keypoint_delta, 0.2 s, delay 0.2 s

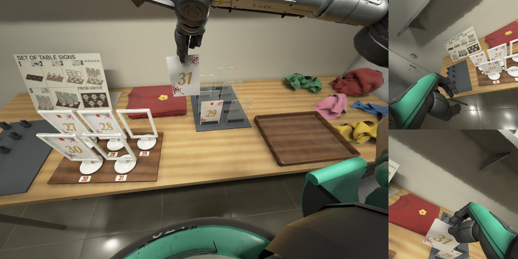R -36 188 456, -12 97 21, 0 -21 98, 0, tips 15 44 123, 24 53 125, 6 53 124, -10 42 56, -22 42 51. L -518 108 6, 0 100 -2, 48 -2 -88, 22, tips 15 -28 124, 24 -65 125, 6 -65 125, -10 -40 66, -21 -39 60. Base. Head -17 48. Camera 560, 1 76 65, 100 -1 0

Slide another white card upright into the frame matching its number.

R407480447504501502505501502t507541473i493476487m499480486r500499501l500500500 L500500500502500496498500504t500500500i500500500m500500500r500499499l500500500 B500500500
